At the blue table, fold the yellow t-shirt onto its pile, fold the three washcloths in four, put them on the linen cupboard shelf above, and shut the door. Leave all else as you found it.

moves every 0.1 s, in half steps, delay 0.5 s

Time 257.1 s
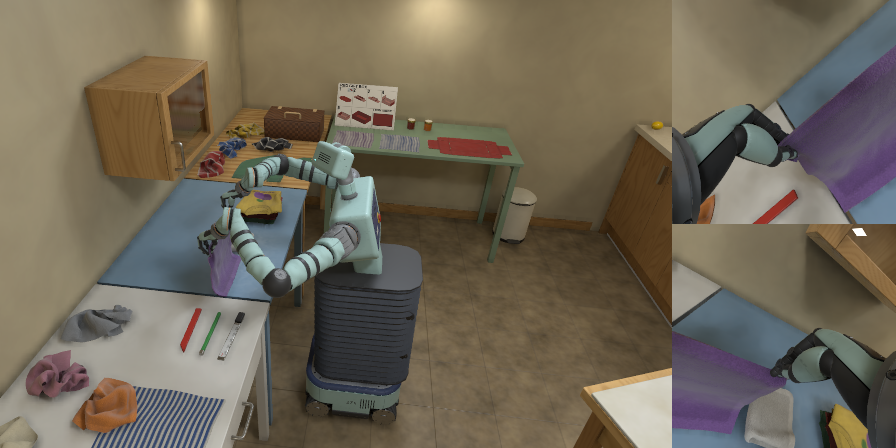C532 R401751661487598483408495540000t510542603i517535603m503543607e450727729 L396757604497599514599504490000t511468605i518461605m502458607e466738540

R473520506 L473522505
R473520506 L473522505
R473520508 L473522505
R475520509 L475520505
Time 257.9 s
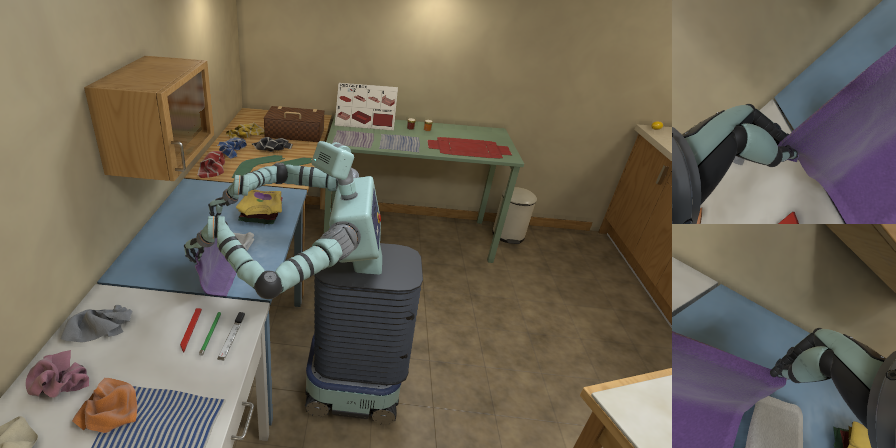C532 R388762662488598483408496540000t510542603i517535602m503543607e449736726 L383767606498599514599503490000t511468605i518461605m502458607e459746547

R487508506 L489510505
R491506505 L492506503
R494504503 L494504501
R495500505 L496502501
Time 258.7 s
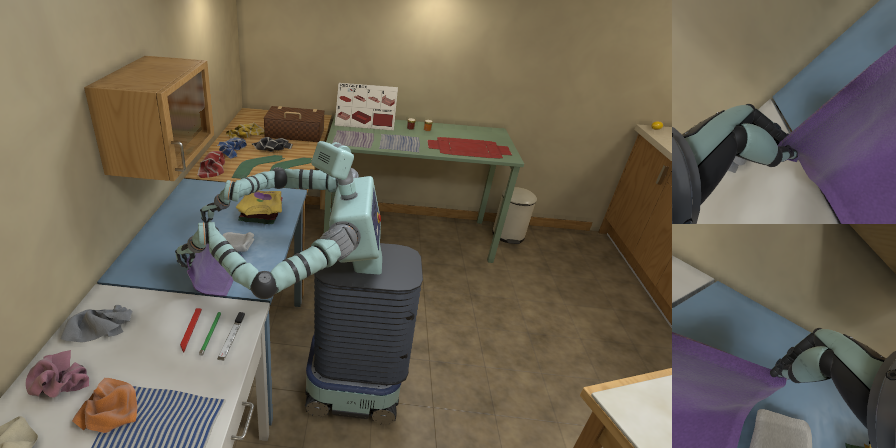C532 R380769663488598482408496540000t510542603i517535602m503543607e449740723 L374774607498599514599503490000t511468605i518461605m502458607e455750552

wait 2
R505496505 L506496503
R510498503 L510498503500500502500e500512502
R518498502502498502500 L514498502499500504500
R524500503501498504500 L518500500499500504500
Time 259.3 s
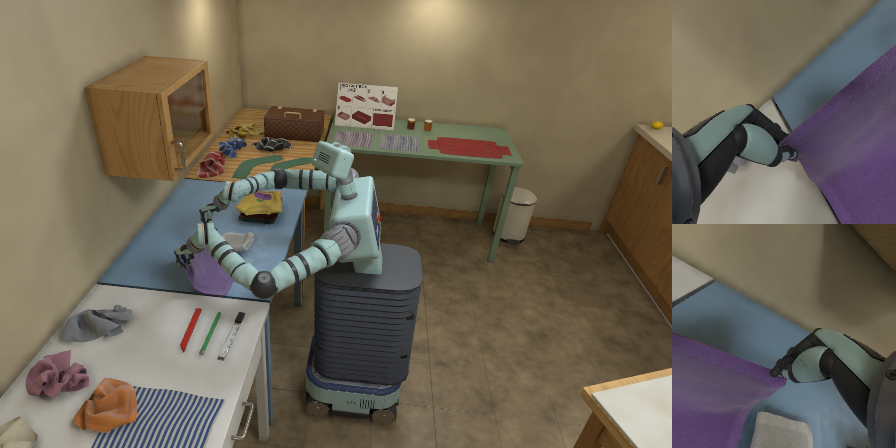C532 R379769663488598482408496540000t510542603i517535602m503543607e449741722 L373775607498599514599503490000t511468605i518461605m502458607e454751553

R530502502501498506500 L524500501499500506500
R534506501503496506500 L530502500499500510500
R538508501503496506500 L534504501499500510500
R538510501503496508500 L534508499499498510500
R538512501505496509500 L534510501501498510500
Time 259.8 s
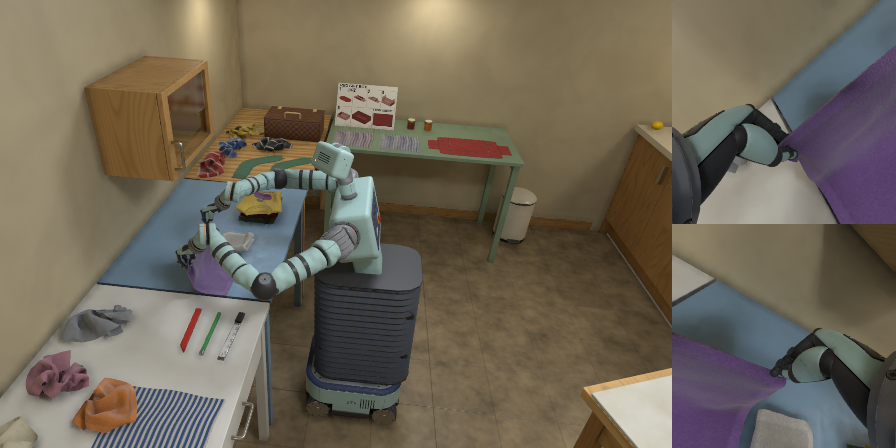C532 R381769663487598483408495539000t510542603i517535602m503543607e449741724 L375775607497599513599505490000t512468605i518461605m502458607e455752552

R536514501505494509500 L534512501501500508500
R534518501503494508500 L532514500501500508500
R534522501503494506500 L533516498501500508500
R534522501503494506500 L532518500501500508500
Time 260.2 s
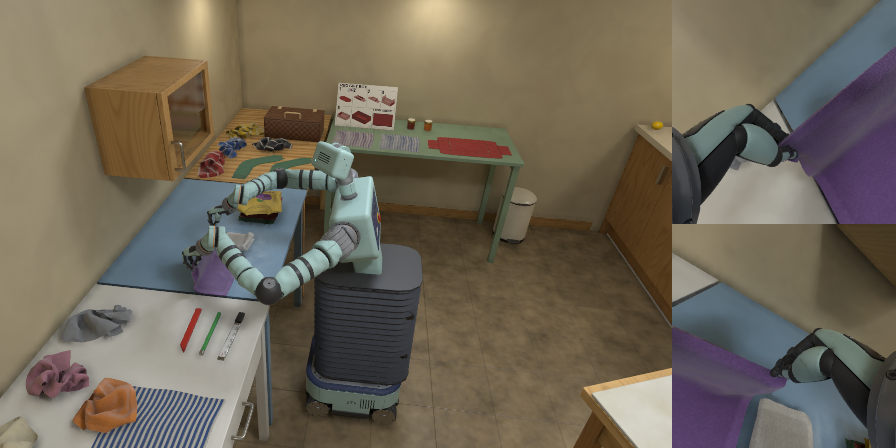C532 R387771663483597484408490537000t510542603i517535602m502543607e449743728 L380776607490599512599511490000t512468605i518460605m502458607e459753548

R532524500503496508500 L533518498501500510500
R532526500503496508500 L533520498501500510500
R532526500503494508500 L530520500501500508500
R530526502503492508500 L530520500501500508500
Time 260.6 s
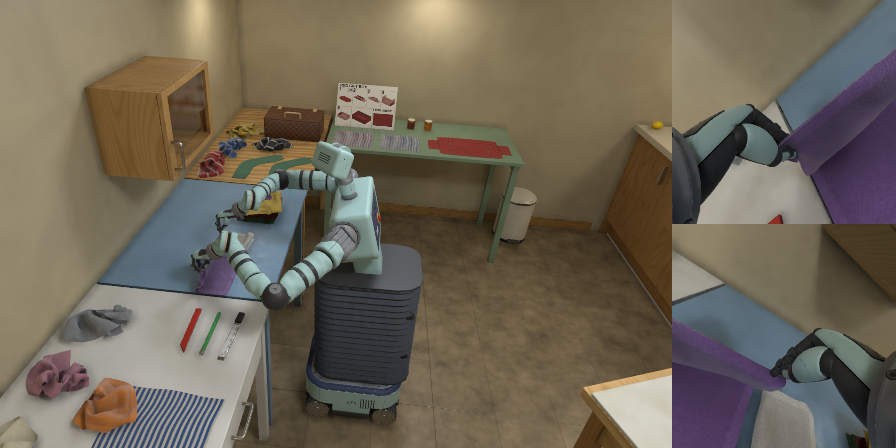C532 R394775662476596486407482533000t510542603i517535602m502543607e450746732 L387779606483598512598518491000t512468605i518460605m502458607e465755543

R528526502503492508500 L530522500501500508500
R526528501503494508500 L528522500501500508500
R526530501503494508500 L526522499501500508500
R526530501501492508500 L526524501503500508500
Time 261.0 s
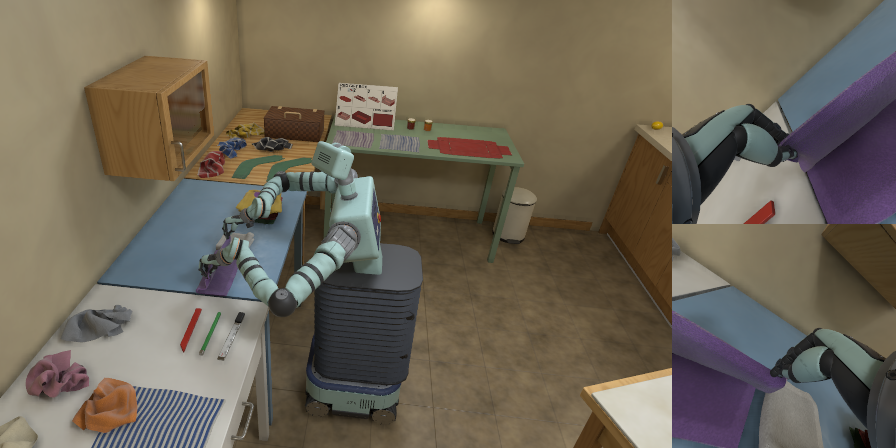C532 R401781662471595487407476529000t510543603i517535602m502543607e451751734 L393784606476596513596525491000t512468605i518460605m502458607e471757539

R524530503501492508500 L524524499503500508500
R520530503503494506500 L522524499501500508500
R518528500501494506500e505510505 L520522501499500508500
R516524502501494504500 L516518500501500506500
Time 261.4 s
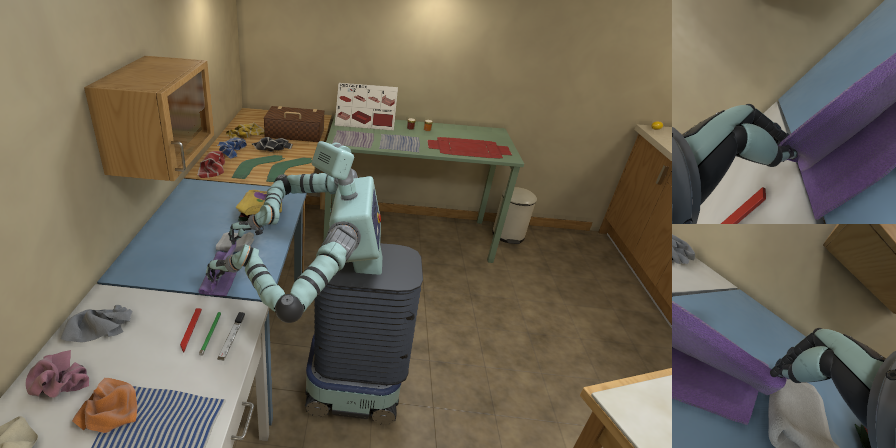C532 R407787661465593487408469523000t510543603i517535602m502543607e453756736 L398789605470595513595531491000t512468605i518460605m502458607e477761536

R512518504501496504500 L512514500501500504500
R508512503 L508510501
R506508503500498502500 L506504503
L504500501
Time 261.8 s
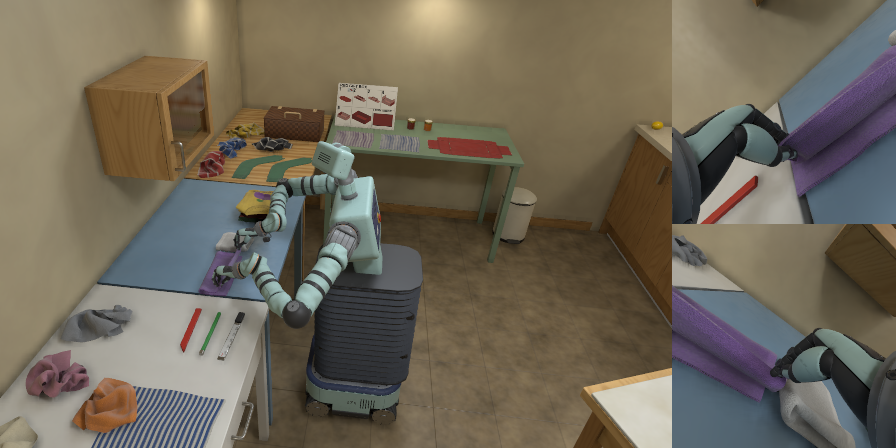C532 R411794661461591486409463518000t510543603i517535602m502543607e455761738 L403795605464592514592537491000t512467605i518460605m502458607e482765535

hold
hold
R498492502500500498500 L500494502
R496484503501502496500 L498488502500500498500
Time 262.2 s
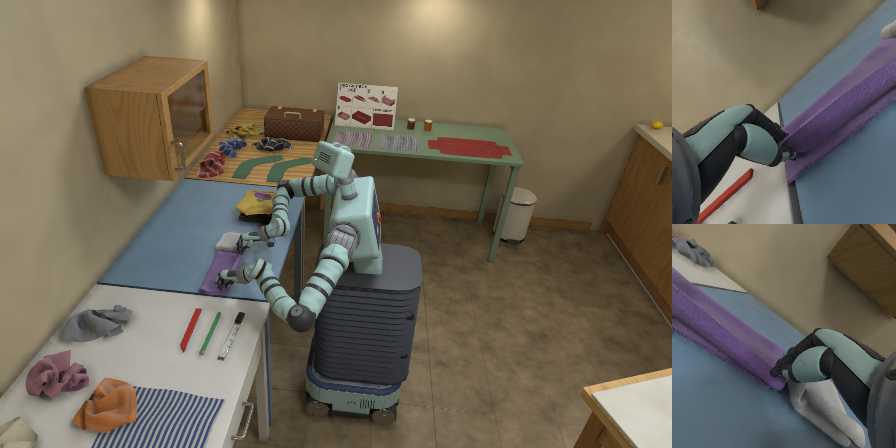C532 R413799661458590485410460515000t510543603i517535602m502543607e456763739 L405799605461591514591540491000t511467604i518460605m502458607e485769534

R489474505501504494500 L492478501501500496500
R483464504499506494500 L486470502501500494500
R477456503499506492500e489470494 L479464503499502490500
R471454504499506490500e487464492 L475462503499502490500
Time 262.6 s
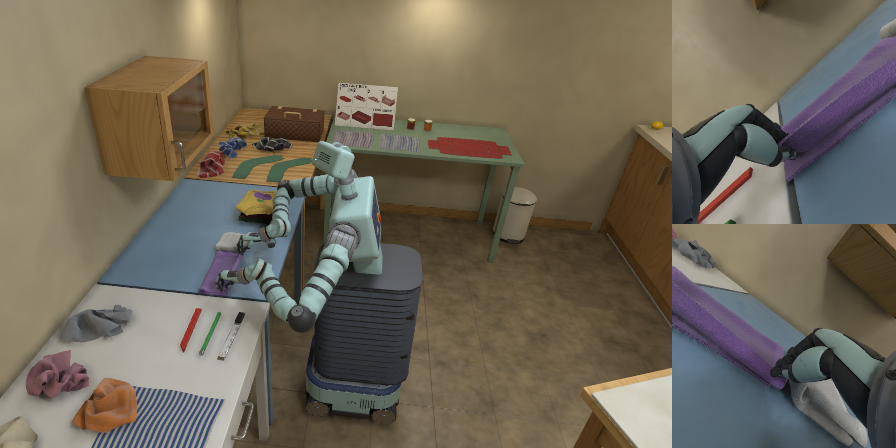C532 R414799661458589485410460514000t510543603i517535602m502543607e456764739 L405799605461591514591540491000t511467604i518460605m502458607e486769534

R467454506499508490500e489466490 L473462503499500490500
R467456506497508490500e489470489 L471462502499500492500
R465456505497508492500e491470489 L467464504499500492500
R461458507499508492500 L465466503499500492500
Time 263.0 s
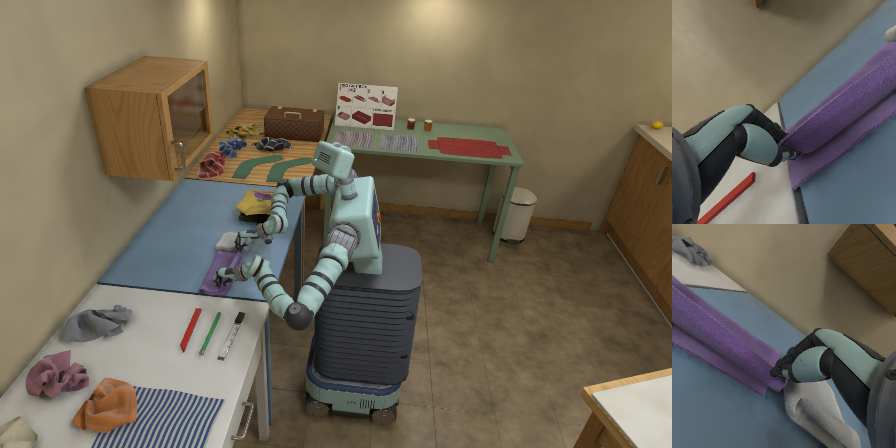C532 R411795661461591486409463517000t510543603i517535602m502543607e455761738 L403796605464592514592537491000t512467604i518460605m502458607e483766535

R457460506497508492500 L463468505499500492500
R455466506497510494500 L461472505499500492500
R453470508499508494500 L459476505501500494500
R453474506499506494500 L459480505501500494500
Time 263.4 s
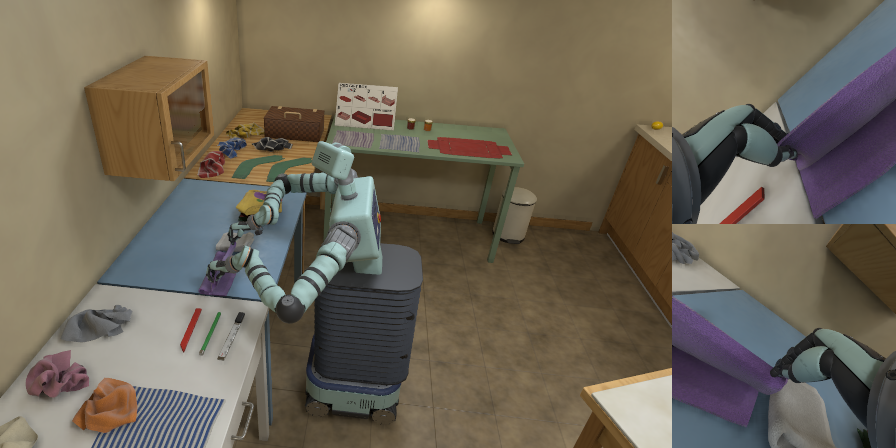C532 R404786661467594487407471522000t510543603i517534602m502544607e453754736 L397789605471595514595530490000t512467604i518460605m502458607e476760536

R453480508499506496500 L459482507499500494500
R453484508499506496500 L457484506499500496500
R455486508498504498500 L459488505500500498500
R461490507498504500500 L467490506500500498500
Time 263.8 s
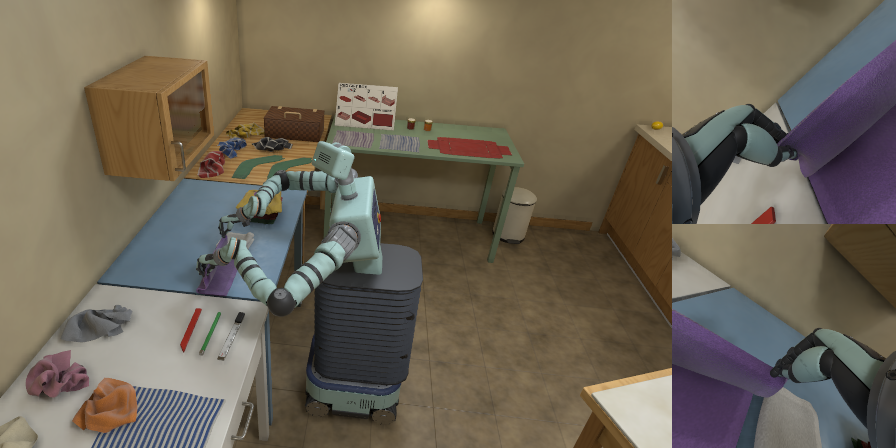C532 R395778662472595487407477529000t510543603i517534602m502544607e451748733 L389783606478597513597524490000t511467604i518460605m502458607e468757541

R473492505498502500500 L477492503
R485492506 L488494502
R493494505 L496496503
L500496502
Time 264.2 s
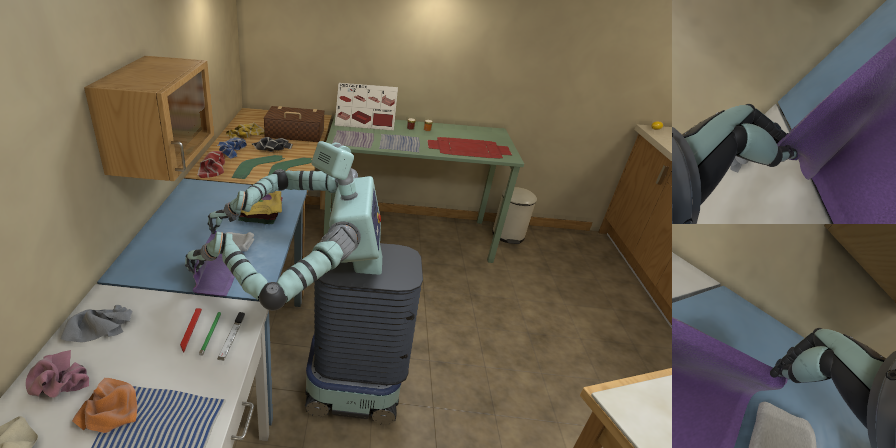C532 R384775663476596488407481533000t510543603i517534602m502544607e450745728 L379780607482598512598519490000t511467604i518460605m502458607e461756547

hold
hold
hold
hold
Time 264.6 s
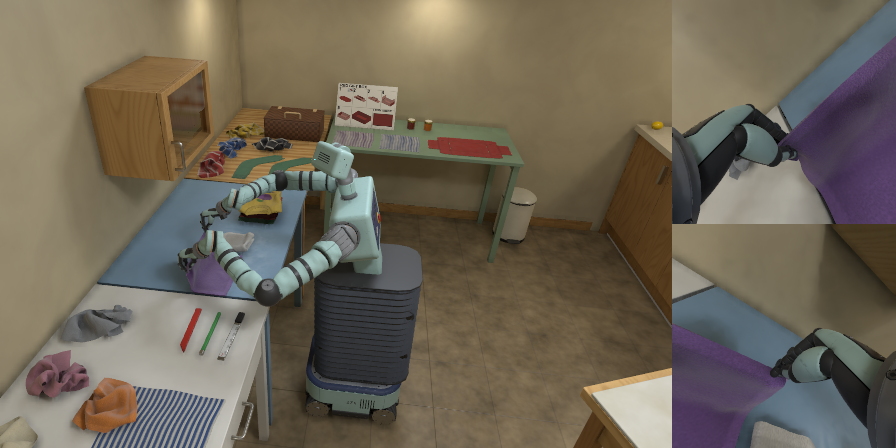C532 R377774664477596487408483534000t510543603i517534602m502544607e449745725 L373779607483598513598518490000t511467604i518460605m502458607e458756550

R508496503 L506496501
R512496502 L512496502
R520496501 L518496500
R530496500500498502500 L524496499500498502500
R538498499e502500516 L533498498
R543500498502496502500 L537500497500500502500
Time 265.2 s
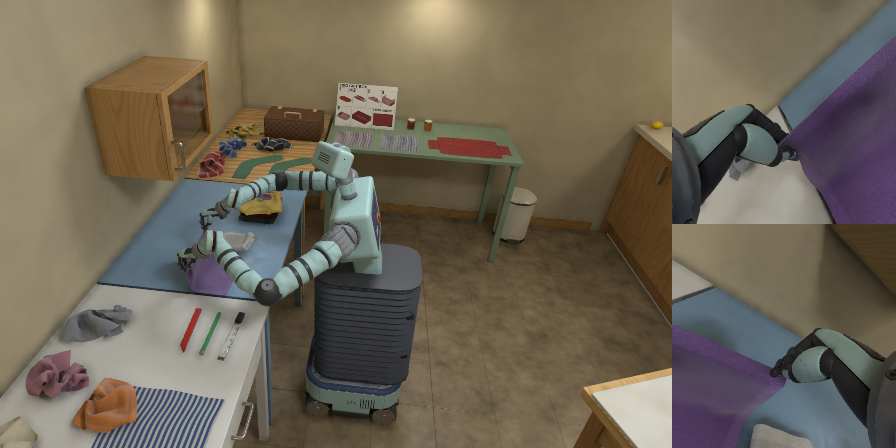C532 R377774664477596487408482534000t510543603i517534602m502544607e449745725 L373779608483598513598518490000t511467604i518460605m502458607e457756551

R545502498501496504500 L539500497501500504500
R545504498501496504500 L538502499501500504500
R545510498501496504500 L539506497499500504500
R542516500501494506500 L539512497501500506500
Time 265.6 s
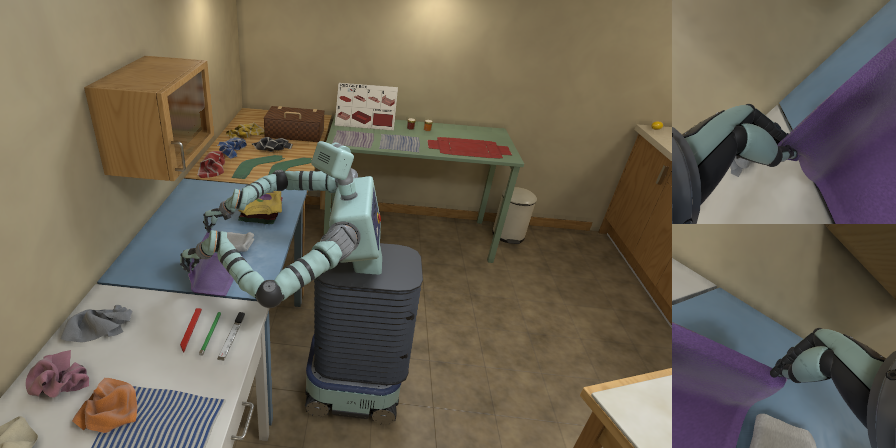C532 R382774663476596487408482534000t510543603i517534602m502544607e450745727 L377779607482598512598519491000t511467604i518460605m502458607e459756549

R542522500503494506500 L538516499501500506500
R540526499503494506500 L538520499501500506500
R538526499501494506500 L536522499501500506500
R536528499501494506500 L534522499501500508500
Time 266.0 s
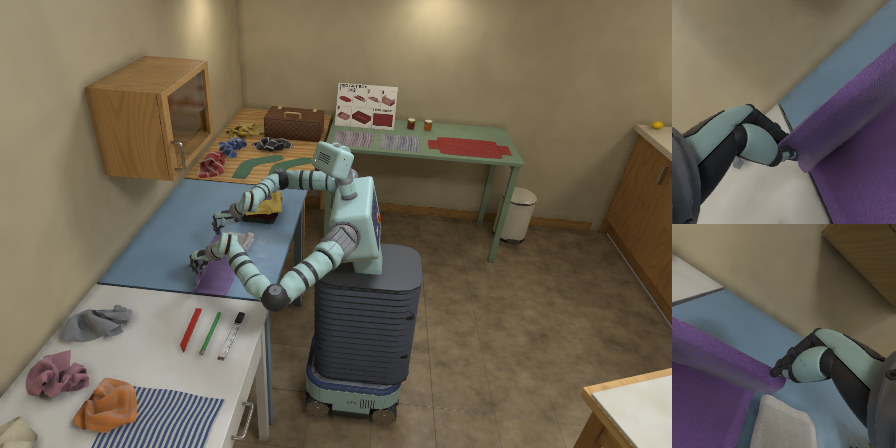C532 R391775662473595487407478531000t510543603i517534602m502544607e450746731 L385780606479597513597522491000t511467604i518460605m502458607e464756544

R534530499503494506500e505518509 L533522498501500508500
R532530500503494506500e505518509 L532524500501500508500
R532532502501494508500e509522509 L530526500501500508500
R530534502501492508500 L530526500501500508500
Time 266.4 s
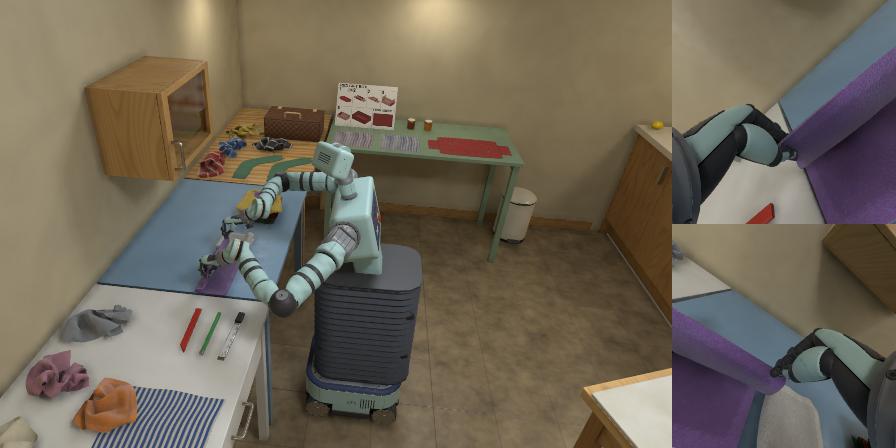C532 R400781662469594487407473526000t510543603i517534602m502544607e451750734 L392785606474596513596527491000t511467604i518460605m502458607e471758539

R528534500503492508500 L528526502501500508500
R524534499503494508500t508530480i498484490 L524526499501500508500
R520530501501496506500 L520524499499500508500
R516524502501496506500 L516520500499500506500
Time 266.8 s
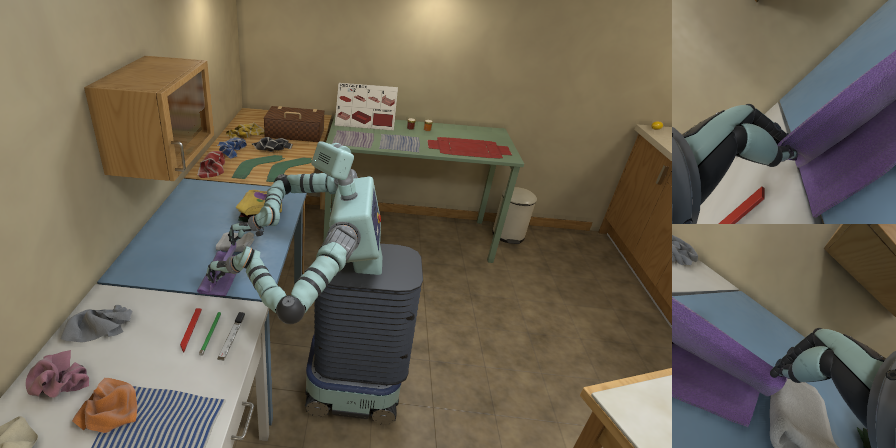C532 R406788661464592487408467521000t510544602i517534602m502544607e453755736 L399790605468594514594533491000t511467604i518460605m502458607e477761536

R512516502 L512512502501500504500
R508508503500498502500 L508506501
R504502503500498502500 Li496525484
hold
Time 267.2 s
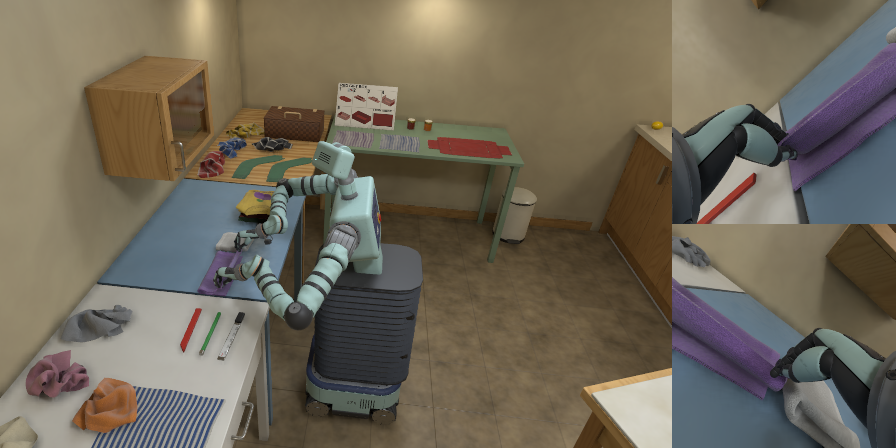C532 R412796661459590486409461516000t510544602i517534602m502545608e455761738 L404797605462591514592539492000t511467604i518460605m502458607e483766535

R502498502
hold
hold
R502496502t508529480 Li496524485
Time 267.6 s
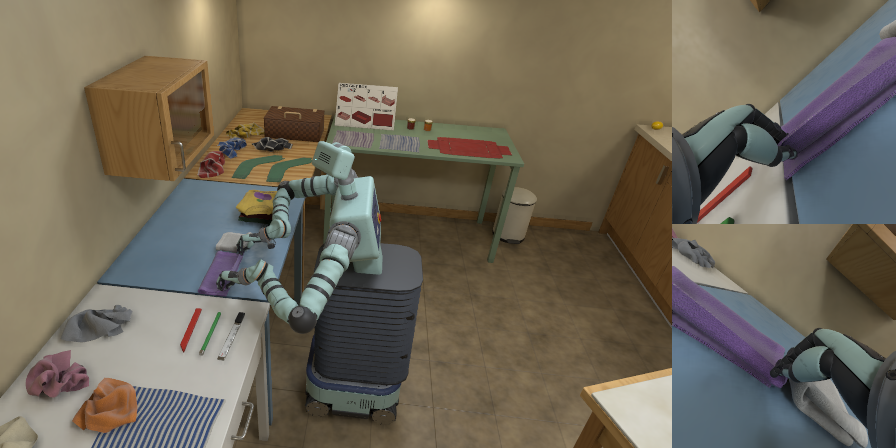C532 R413800661456589486410458514000t510544602i517534602m502545608e456764738 L406800605460590515591542492000t511467604i518460605m502458607e487770534

R502494502t506517490i499494496m502490493 L500494502t505474487i498514492m502507494
R500494502t503491501i501515504m501508499 L500492502t502498497i500494500m501489500
R500492502t502472503i501524504m501515499 L500492500t501516500i500481501m500480499
Rt502470504i502527504m500518499 L500492500t502520500i499477500m500483499
R502492502t504464503i501520503m500516498 L502492502t502519501i499480499m500487499e494494499
Rt502485500i499511500m500506499e496490499 Lt500508500i500491499m500494499e494494499
Rt500496499 Li500498500m500498500
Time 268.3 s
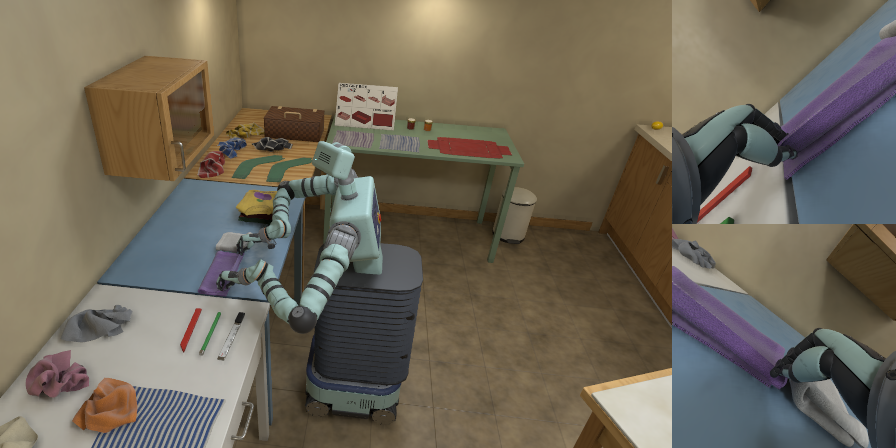C532 R413799661456589486410458514000t510545602i517534602m503545608e456764739 L406800605460590515591542492000t512467604i518460605m503458607e486770534

Rt499502500m500498500 Lt500499500
Ri500502500
Ri500502500
hold
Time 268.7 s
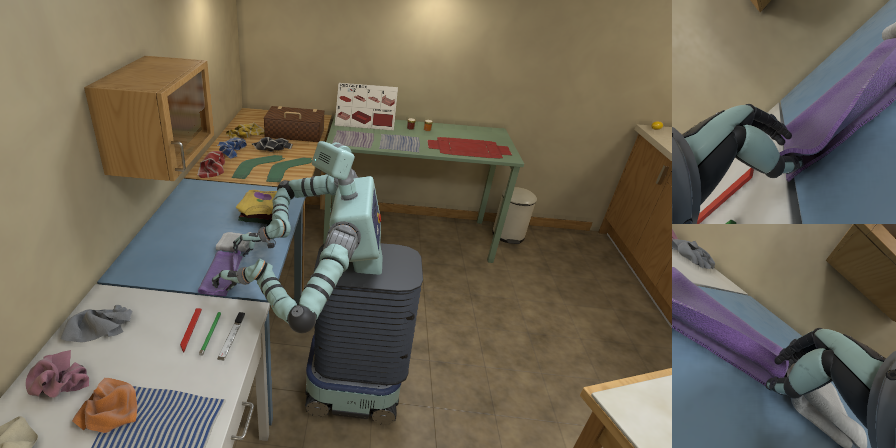C532 R413799661456589486410458514030t513518605i519558606m503563606e456764739 L405799605460590515591542492032t513483604i517438605m504439605e486769534

hold
Rm500499500
hold
hold
Rm501499500
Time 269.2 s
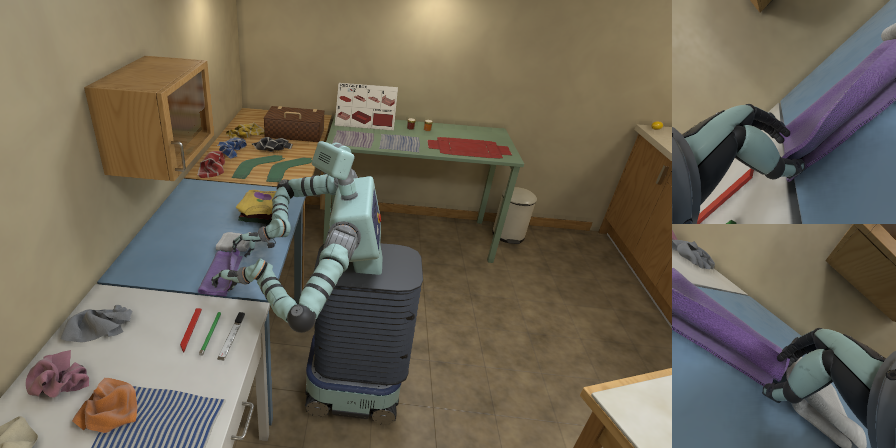C532 R413799661456589486410458514037t513514604i518564606m503564605e456763739 L405799605460590515591542492036t513485604i517436605m504436605e486768534

Ri500501499
L502496502
Rm500499500
Ri500501500
L502496502
Ri500501501
hold
R508494501m500499499 L506494501
R514492500 L514492500
R520486499 L522486499
R525480497 L525480497498502500500
R521474497503496494500i500499500 L520474499497506496500
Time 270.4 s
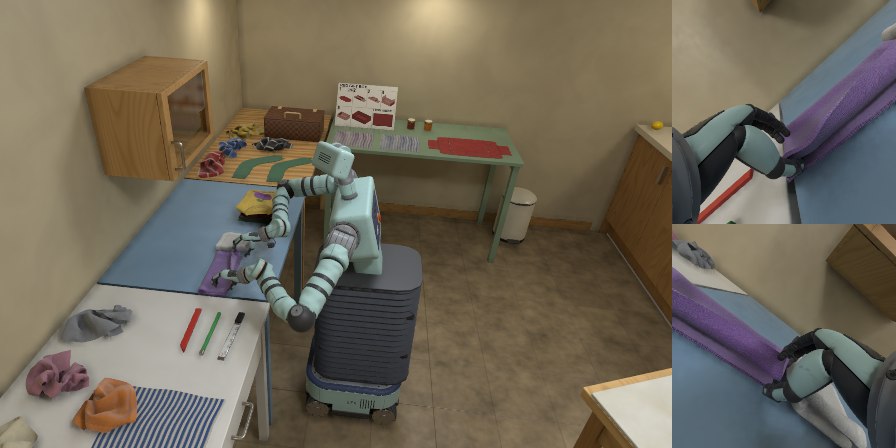C532 R413799661456589486410458514037t513515604i518564605m504564606e456763739 L405799605460590515591542492036t513485604i517436605m504436605e485768534

R514470500506492489500 L514468500495510491500
R508466501506492487500e491464505 L508466501493512489500
R504466501506492487500m500500501e489462505 L504466501493514489500
R502468500506490487500e493464507 L502468500493516489500
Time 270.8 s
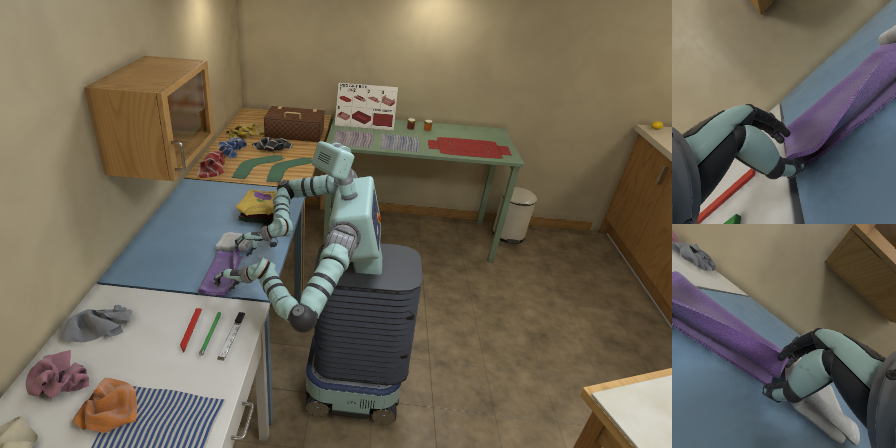C532 R416797661456589486410458514037t513515604i518564605m504563605e456763739 L408797605460590515591542492036t513485604i517436605m504436605e487767533

R502472500504488486500m500501501 L500470502493516489500
R500472498503488490500 L497472504493516491500
R500474498505488491500 L497474506493516493500
R498474498505488491500 L495474507493516493500
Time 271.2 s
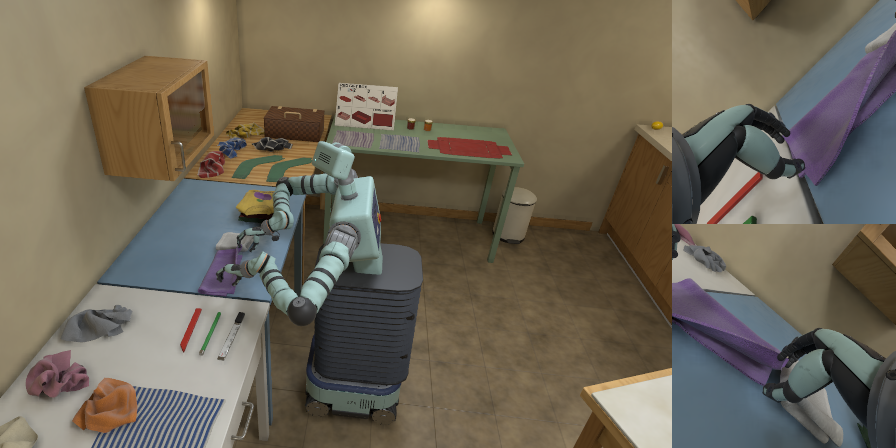C532 R419791660464593487407465507036t513515604i518564605m504563605e455760739 L411791605467593514592535483036t513485604i517436605m504437605e486758531

R497476494503488490500 L493476509493516493500
R495478493503488490500 L491476509493516493500
R495478493503486492500m499501499 L489478509493516493500
R495482493503488492500 L489482511493514493500
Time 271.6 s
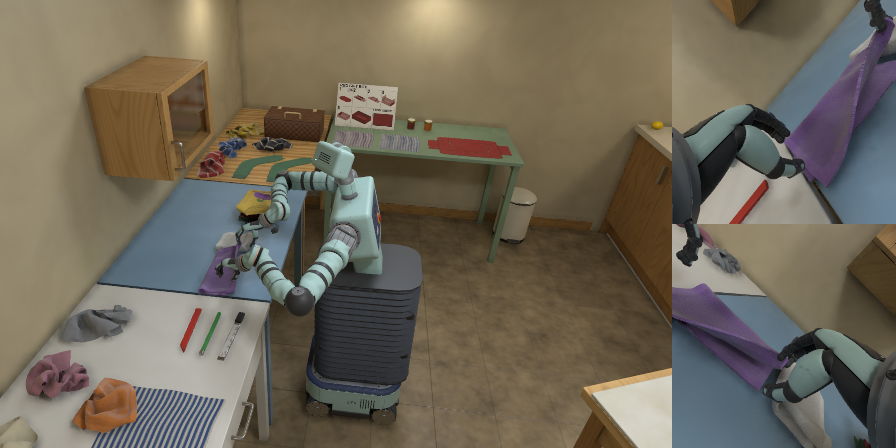C532 R419785660474596488404473498036t513515604i518564605m504563606e454753740 L411785605476596512591527470036t513485604i517436605m504437605e484747530

R497484494503490492500 L489486511495512493500
R497488496 L493488507497510496500
R498492498500496498500m501500500 L497492504
L499494504498502500500
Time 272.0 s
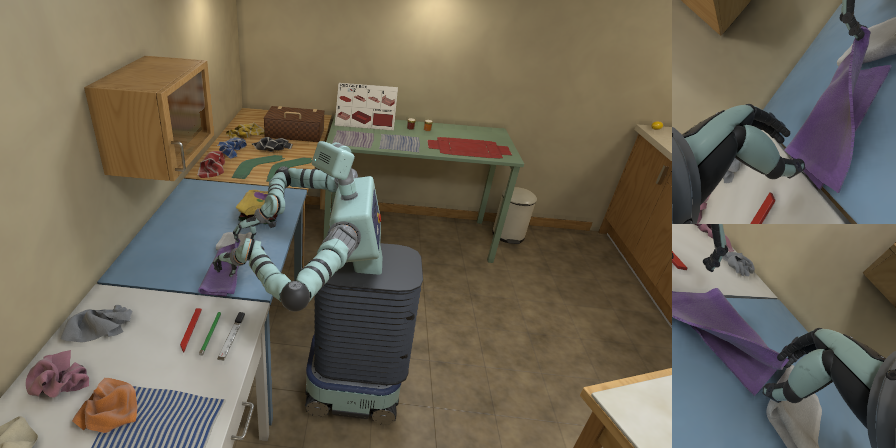C532 R418781658482598489403481488036t513515604i518564605m504563606e453748741 L409781606482598510588520458036t513485604i517436605m504437605e481743531

hold
hold
Rm500500501
hold
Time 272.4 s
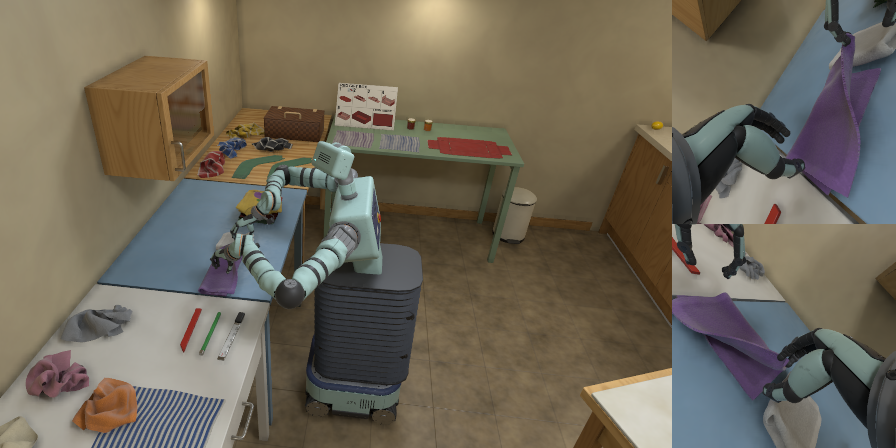C532 R416779657487599490403486481037t513515604i518564605m503564605e452745740 L406779607488599507585514450036t513485604i517436605m504437605e477743533

R503502504500502502500
R503510506498504502500m500499500
R503520508496506503500
R503528510493508505500
R503532510493510507500
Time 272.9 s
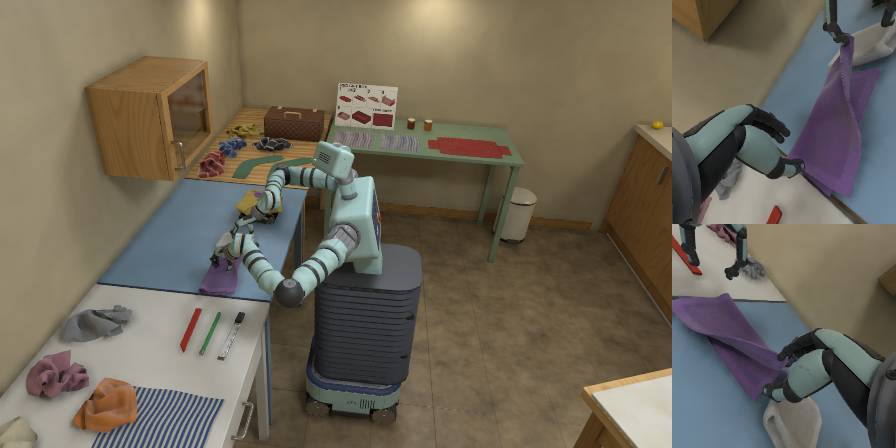C532 R416779656488599490403486481037t513515604i518564605m503564605e452745740 L406779608488599507585514449036t513485604i517436605m504437605e476743534

R503532510493510507500
R503532508495508507500
R503534508497508506500
R505534509497508506500e506524501
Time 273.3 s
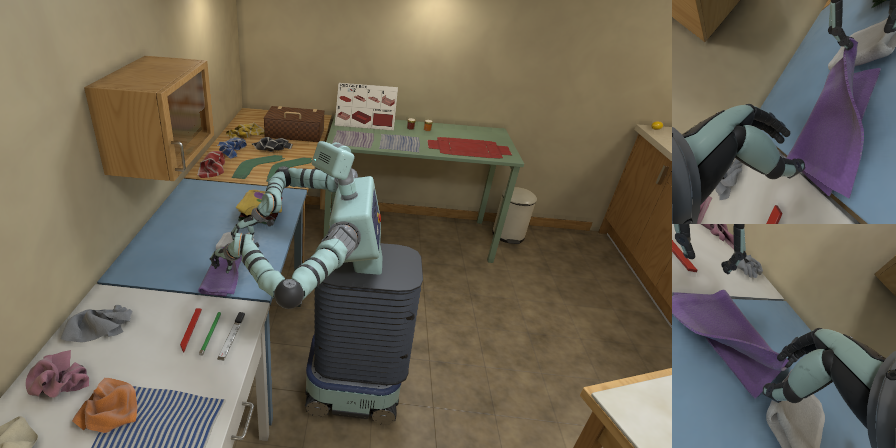C532 R416782658485598488403484484036t513515604i518563605m503564606e453748741 L406779608488599507585514449036t513485604i517436605m504437605e476743534

R503532508499508506500i499500499m500500499
R503524506499506504500
R503514504499504504500
Ri500501500
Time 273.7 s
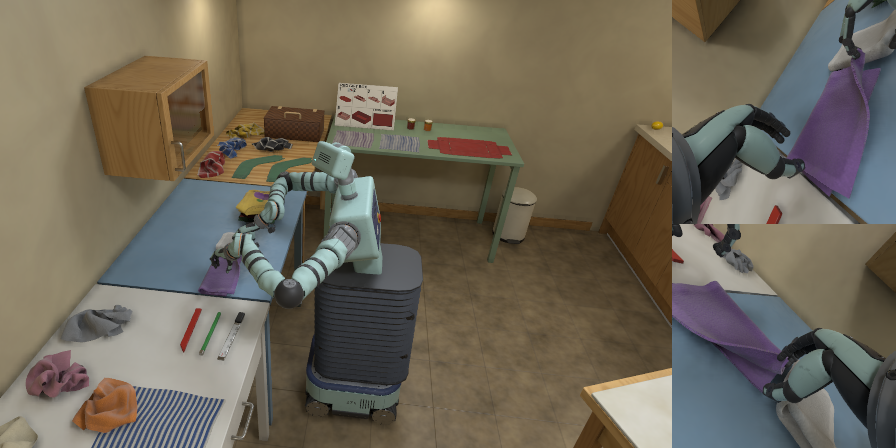C532 R416790659480597485403478492036t513515604i518563605m503564606e455755743 L406779608488599507585514449036t513485604i517436605m504437605e476743534

R502498502
hold
Ri500501501
Rm500500501
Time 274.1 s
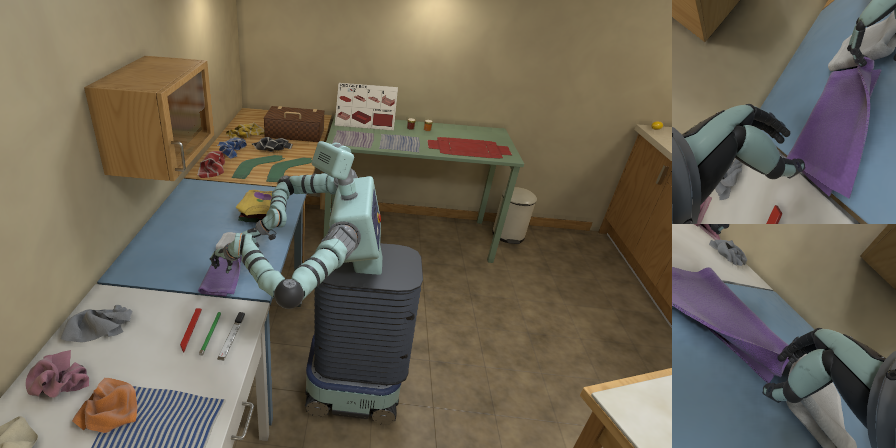C532 R416797661475596485403475497036t513515604i517563605m503563605e456760743 L406779608488599507585514449036t513485604i517436605m504437605e476743534

hold
hold
R500496502
Rm501499500
R502498502i501500500
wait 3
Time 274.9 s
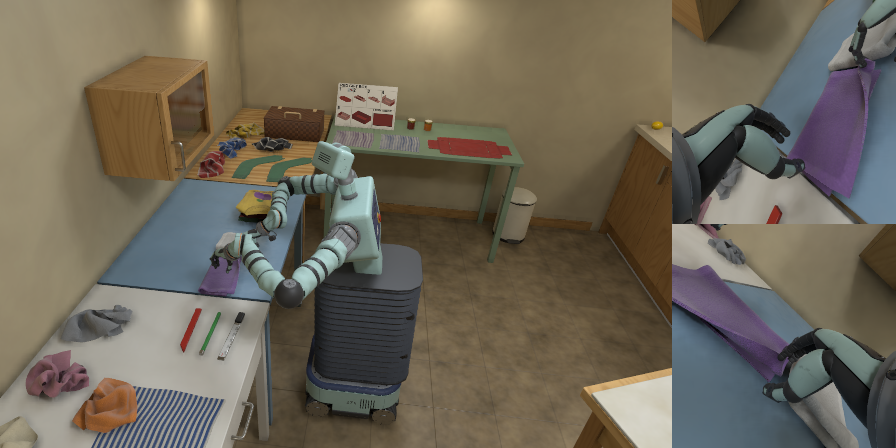C532 R416797661475596486403474498037t513515604i517564606m503564606e456761743 L406779608488599507585514449036t513485604i517436605m504437605e476743534

Rt499491500i499489500m499504500
Ri500486498
Rt499493500i500485498
Ri499485496
Ri499487496
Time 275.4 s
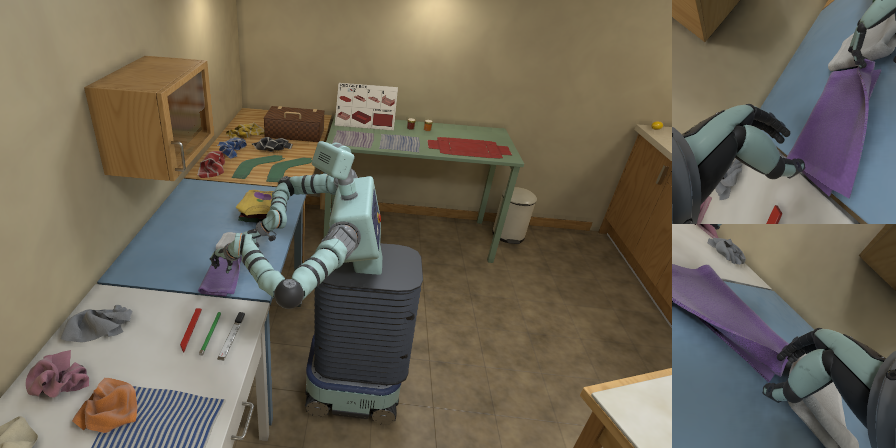C532 R416797661475596486403474498037t513515604i518564606m504564606e456761743 L406779608488599507585514449036t513485604i517436605m504437605e476743534

hold
hold
hold
hold
